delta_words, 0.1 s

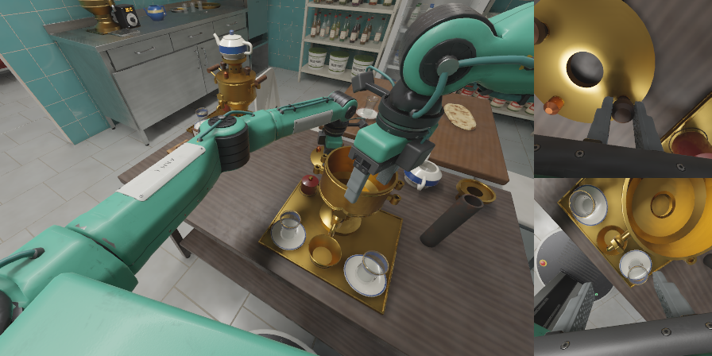R 176 276 248, -1 100 1, 86 0 51, 70. L 213 513 585, -1 100 0, -10 0 -99, 24. Base. Head 15 46. Camera 1276, 0 72 69, 100 0 0

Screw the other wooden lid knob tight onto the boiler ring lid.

R right 0 tipaway 0 L down 1 cw 27 close 12 B500500500
